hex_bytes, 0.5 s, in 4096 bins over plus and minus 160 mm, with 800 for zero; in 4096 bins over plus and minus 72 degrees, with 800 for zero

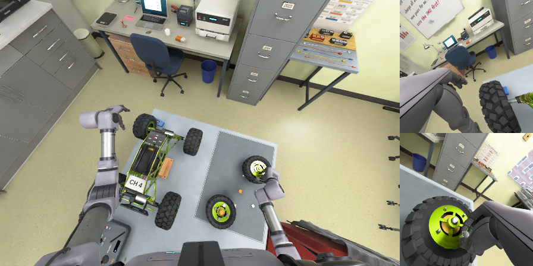R 420 915 64, -1 100 -1, 59 1 81, 10, tips 16 34 124, 22 59 125, 5 58 125, -12 43 55, -28 40 51. L -439 700 361, 0 100 0, 4 0 -100, 96, tips 15 12 123, 26 -105 124, 5 -106 125, -16 -106 122, -40 -102 103. Base. Camera 1773, 0 93 36, 100 0 0

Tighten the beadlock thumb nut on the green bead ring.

7FE8137FA7F780CE92FFF800800800800800800800800800800800800800800800800800800800800800000800800800800800800800800800800800800800800800800800800
